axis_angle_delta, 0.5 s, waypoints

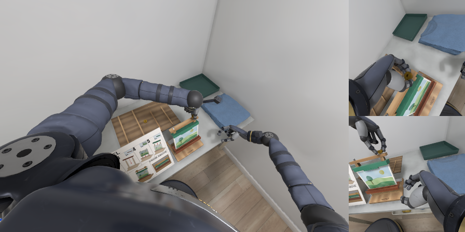R 499 -124 944, -44 62 -64, 82 58 0, 25, tips 16 27 124, 23 68 126, 7 67 125, -10 40 66, -22 39 60. L 516 66 1040, -12 -17 -98, -91 -38 18, 21, tips 16 -29 124, 24 -65 125, 6 -65 125, -10 -40 63, -21 -39 57. Base. Head 22 55. Camera 117 27 1587, 53 22 -82, 38 -93 0

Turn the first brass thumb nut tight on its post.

right position: 0.0 0.1 0.1; gripper: 2.5; thumb: 0.0 0.0 0.0; index: 0.0 0.0 0.0; middle: 0.0 0.0 0.0; ring: 0.0 0.0 0.0; little: 0.0 0.0 0.0
left position: -0.1 0.2 0.0; rotation: -0.12 -0.17 -0.98 53.4; gripper: 0.6; thumb: -0.1 -0.8 -0.2; index: -0.1 0.6 -0.1; middle: 0.0 0.4 -0.2; ring: 0.0 0.0 -0.4; little: 0.0 0.0 -0.3
base: 0.0 0.0 0.0
head: -0.1 0.0
